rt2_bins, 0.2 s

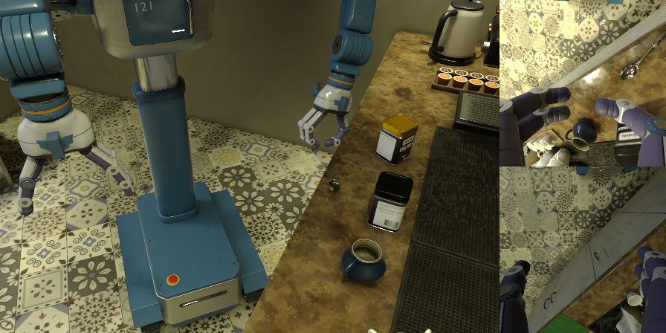R 659 -225 1114, 0 0 -100, 0 100 0, 126, tips 0 -75 146, 12 74 147, -12 74 147. L 480 294 949, 20 -33 -92, -4 94 -34, 26, tips 0 22 129, 12 -21 131, -12 -21 131. Camera 1187 -137 1547, -73 26 -63, 34 94 0

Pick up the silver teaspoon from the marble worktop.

0 128 128 128 128 128 128 0 128 128 128 128 128 128 128 128 128 113 143 121 150 139 95 202 128 128 128 128 128 128 128 128 128
